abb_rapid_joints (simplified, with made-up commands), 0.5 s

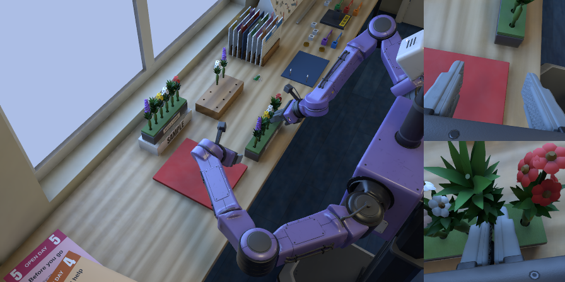R joints 119 43 48 132 20 71 84, 503 -135 82, 70 4 -71, 7 -100 0, 9. L joints 97 63 80 102 110 69 -78, 517 158 147, 5 -69 -72, -100 -7 0, 68. Torso joints 688. Base. Camera 75 909 1225, 37 -54 -76, -82 -57 1
T_ROB_R: MoveAbsJ [118.7,42.5,47.6,131.7,20.2,71.4,84.3], v10, fine, tool0;
T_ROB_R: g_MoveTo 8.5;
T_ROB_L: MoveAbsJ [97.3,62.6,80.1,102.1,110.3,68.5,-77.7], v10, fine, tool0;
T_ROB_L: g_MoveTo 68.1;
Set_torso [688.4];
Set_base [0.0,0.0,0.0];

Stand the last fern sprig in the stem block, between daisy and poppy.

T_ROB_R: MoveAbsJ [117.4,42.4,47.0,131.3,18.4,70.9,85.1], v20, fine, tool0;
T_ROB_R: g_MoveTo 12.5;
T_ROB_L: MoveAbsJ [97.3,62.6,80.1,102.1,110.3,68.5,-77.6], v10, fine, tool0;
